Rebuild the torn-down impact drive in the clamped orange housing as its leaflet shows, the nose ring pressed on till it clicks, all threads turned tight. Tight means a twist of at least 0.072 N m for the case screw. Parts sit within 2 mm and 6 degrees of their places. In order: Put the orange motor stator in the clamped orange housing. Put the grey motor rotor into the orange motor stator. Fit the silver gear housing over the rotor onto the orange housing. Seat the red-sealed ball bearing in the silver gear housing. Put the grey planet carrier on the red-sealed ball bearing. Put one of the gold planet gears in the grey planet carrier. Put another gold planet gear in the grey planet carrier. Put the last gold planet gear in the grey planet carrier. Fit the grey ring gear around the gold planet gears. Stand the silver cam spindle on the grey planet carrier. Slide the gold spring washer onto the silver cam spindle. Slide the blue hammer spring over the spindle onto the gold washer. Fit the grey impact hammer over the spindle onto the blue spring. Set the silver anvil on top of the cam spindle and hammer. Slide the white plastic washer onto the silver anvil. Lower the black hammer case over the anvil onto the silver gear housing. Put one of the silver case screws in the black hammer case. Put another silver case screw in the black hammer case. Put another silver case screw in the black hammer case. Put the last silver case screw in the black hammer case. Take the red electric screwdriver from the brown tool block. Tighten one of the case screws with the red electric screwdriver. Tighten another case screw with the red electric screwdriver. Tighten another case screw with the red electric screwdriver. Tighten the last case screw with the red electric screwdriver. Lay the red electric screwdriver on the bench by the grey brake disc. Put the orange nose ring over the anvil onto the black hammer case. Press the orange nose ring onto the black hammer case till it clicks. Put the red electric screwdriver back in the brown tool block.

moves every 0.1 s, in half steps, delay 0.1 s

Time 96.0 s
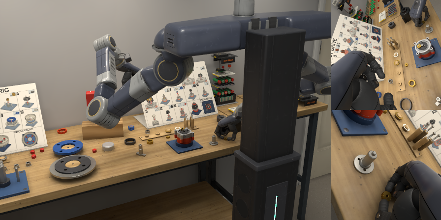C520 R565682636501600499414501550006t518531607i518560608m506544574r490540566l478539559e655602598 L464613615500600500426500432016t517475606i517431607m506456575r490460566l479461559e445607539

Rt500501499i500498499m500500499r500500499
Rt500503498i500497498m500500497r500500497l501500497
R500498500
R500490500t500503499i501496498m500500497r500500497
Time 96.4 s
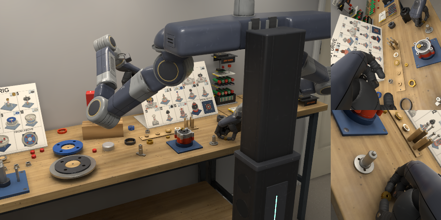C520 R565682636501600499414501550005t518532606i518559608m506544573r490540565l479539559e655602598 L464613615500600500426500432016t517475606i517431607m506456575r490460566l479461559e445607539

R501482497i501495498m500500497r500500497l500500498e503490505
R501470497m500500497l500500498e506484506
R499458498m500500497r500500497l500501498e508480507
R500438500e512470509
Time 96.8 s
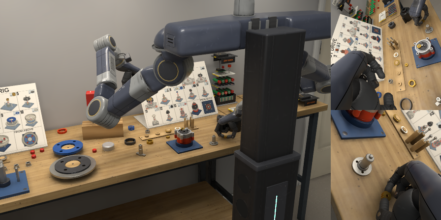C520 R565679636501600499414501550004t518533606i518559608m506544569r490540561l479539555e656600598 L464613615500600500426500432016t517475606i517431607m506456575r490460566l479461559e445607539

R497422499m500500497r500501497l501501498e512462514
R482416492e504468520
R463422486e489486529
R438446479500498500500e467514539
